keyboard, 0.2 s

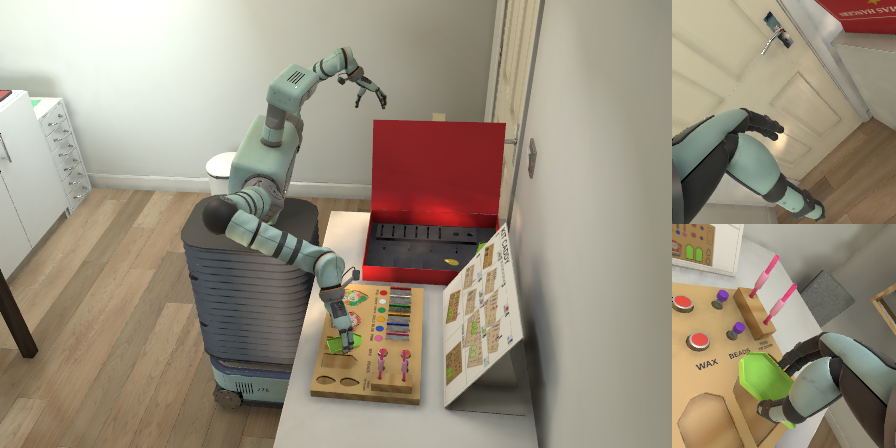R -26 1172 1097, 0 100 0, 27 0 -96, 41, tips 13 12 104, 18 65 105, 3 66 105. L 86 1019 2127, 0 100 0, -99 0 14, 81, tips 13 11 103, 18 -89 104, 4 -89 105. Base. Camera 1266, -2 59 81, 100 4 0

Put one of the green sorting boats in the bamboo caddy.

R> a6 f4 s1 e8 x15
